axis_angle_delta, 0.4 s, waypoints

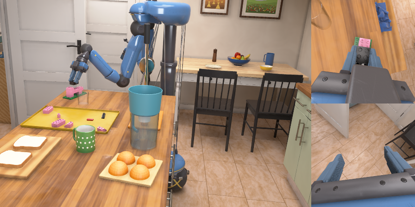R 312 -541 100, 43 -60 -68, -54 -77 34, 94. L 438 483 104, 21 56 -80, 94 -35 0, 30. Base. Camera -237 2289 599, 8 -95 -32, -99 -10 5

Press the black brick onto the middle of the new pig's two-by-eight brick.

right position: 0.0 0.0 0.0
left position: 0.2 -0.6 -0.7; rotation: -0.31 -0.06 0.95 0.7; gripper: 0.0
base: 0.0 0.0 0.0
